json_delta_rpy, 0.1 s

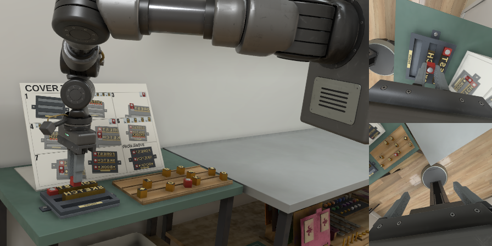R 317 8 451, 0 0 -100, 0 -100 0, 110. L 430 586 73, 0 0 -100, 94 34 0, 20. Camera -509 710 430, 90 -39 -21, -37 -92 10

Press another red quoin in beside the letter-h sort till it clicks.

{"left": {"position": {"x": -4.5, "y": 8.5, "z": -3.8}, "rotation": {"roll": 0.1, "pitch": 0.2, "yaw": -0.4}, "grip": 0.00}}
